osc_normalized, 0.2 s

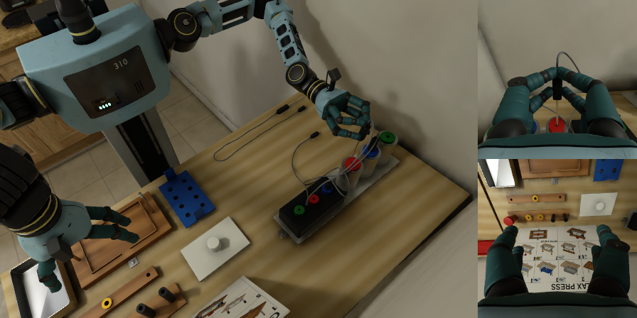R 539 -184 316, 0 0 -100, 0 100 0, 112, tips 19 -66 131, 19 66 131, -19 66 131, -19 -66 131. L 588 413 242, 100 -5 0, -5 -100 0, 0, tips 20 4 126, 19 -5 127, -19 -12 130, -19 12 131. Base. Camera 834 -44 776, -53 27 -81, 56 82 -9

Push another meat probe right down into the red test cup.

[0.000, 0.000, 0.000, 0.000, 0.000, 0.000, -1.00, 0.000, 0.000, 0.000, 0.000, 0.000, 0.000, 0.000, 0.000, 0.000, 0.000, 0.000, 0.000, 0.011, 0.000, -0.017, 0.010, -0.055, 0.000, 1.00, 0.000, 0.000, 0.000, 0.000, 0.000, 0.000, 0.000, 0.000, 0.000, 0.000, 0.000, 0.000, 0.000, 0.000, 0.000]
